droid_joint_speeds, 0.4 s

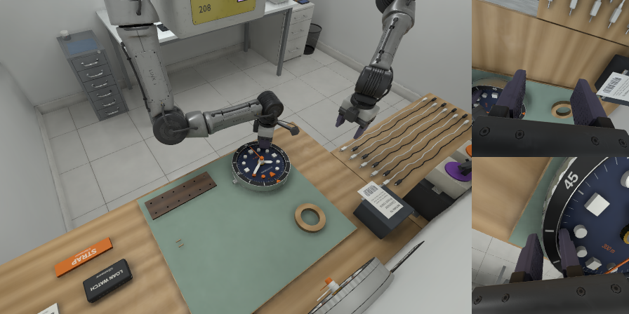R joints 18 7 -74 97 17 -95 31, 259 63 58, 3 0 -100, 69 -72 2, 24. L joints 73 49 -105 107 70 -68 -22, 451 248 191, 0 1 -100, 100 9 0, 60. Torso joints 569. Base. Camera 736 -409 756, -52 37 -77, 56 83 2

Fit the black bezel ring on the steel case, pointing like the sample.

[0.03, 0.05, 0.06, 0.30, 0.07, -0.27, 0.02, 0.32, 0.00, 0.00, 0.00, 0.00, 0.00, 0.00, 0.00, 0.36, 0.000, 0.000, 0.000, 0.000]
